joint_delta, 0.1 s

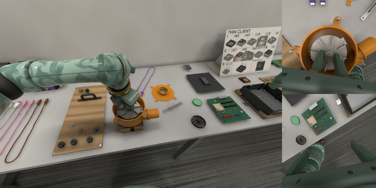R joints 135 82 -103 99 152 -141 82, 419 -491 1057, -1 0 -100, -17 -99 0, 110. L joints 95 27 -85 117 113 -108 87, 440 52 924, 13 -10 -99, -59 -80 0, 27. Torso joints 257. Base. Head 0 48. Camera 180 0 1289, 67 0 -74, 0 -100 0

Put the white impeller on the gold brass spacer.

R499500500500499501499500 L536499506499542492506500 B500500500
